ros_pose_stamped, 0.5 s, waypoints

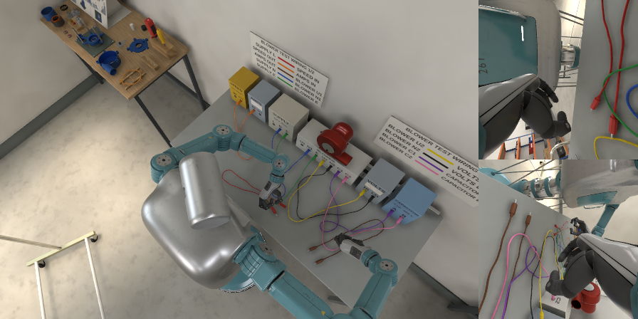R 379 -428 137, 58 27 -77, -42 91 0, 13, tips 18 27 107, 18 67 108, 6 43 74. L 279 -114 94, -20 -61 -77, 95 -31 -1, 13, tips 17 -27 107, 17 -67 108, 7 -44 74. Base. Camera 25 -327 1358, 23 35 -91, 69 -72 -11
right_pose: {position: {x: 0.3788, y: -0.4284, z: 0.1375}, orientation: {x: -0.204, y: 0.917, z: 0.074, w: 0.334}}
right_gripper: {position: 0.0127}
right_thumb: {thumb_x: 0.0175, thumb_y: 0.0273, thumb_z: 0.1066}
right_index: {index_x: 0.0176, index_y: 0.0666, index_z: 0.1078}
right_middle: {middle_x: 0.0064, middle_y: 0.0434, middle_z: 0.0744}
left_pose: {position: {x: 0.2793, y: -0.1144, z: 0.0937}, orientation: {x: 0.760, y: 0.553, z: -0.278, w: 0.198}}
left_gripper: {position: 0.0135}
left_thumb: {thumb_x: 0.0171, thumb_y: -0.0268, thumb_z: 0.1069}
left_index: {index_x: 0.0173, index_y: -0.0667, index_z: 0.1076}
left_middle: {middle_x: 0.0066, middle_y: -0.0439, middle_z: 0.0741}
base: {forward: 0.0000, left: 0.0000, turn_left: 0.000}

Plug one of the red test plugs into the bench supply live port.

right_pose: {position: {x: 0.3787, y: -0.4282, z: 0.1377}, orientation: {x: -0.204, y: 0.917, z: 0.074, w: 0.334}}
right_gripper: {position: 0.0128}
right_thumb: {thumb_x: 0.0174, thumb_y: 0.0271, thumb_z: 0.1066}
right_index: {index_x: 0.0173, index_y: 0.0667, index_z: 0.1079}
right_middle: {middle_x: 0.0064, middle_y: 0.0434, middle_z: 0.0746}
left_pose: {position: {x: 0.2807, y: -0.1166, z: -0.0006}, orientation: {x: 0.764, y: 0.546, z: -0.280, w: 0.199}}
left_gripper: {position: 0.0132}
left_thumb: {thumb_x: 0.0170, thumb_y: -0.0267, thumb_z: 0.1069}
left_index: {index_x: 0.0174, index_y: -0.0670, index_z: 0.1077}
left_middle: {middle_x: 0.0066, middle_y: -0.0439, middle_z: 0.0742}
base: {forward: 0.0000, left: -0.0003, turn_left: 0.000}
